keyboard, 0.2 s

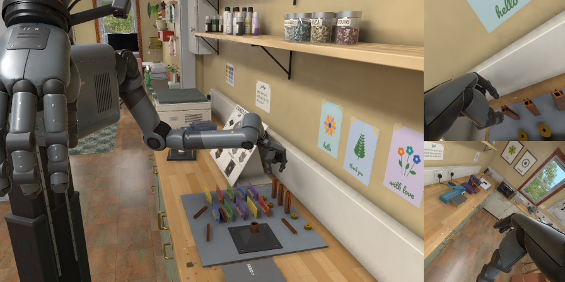R -161 130 333, -1 100 0, 19 1 -98, 96, tips 17 -13 122, 29 106 123, 6 107 125, -18 107 121. L 242 530 1209, 3 100 2, -86 4 -51, 17, tips 16 -23 124, 26 -69 125, 6 -44 75, -13 -40 67. Base. Camera 660, 0 32 95, 100 0 0

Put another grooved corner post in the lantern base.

L> f14 w1
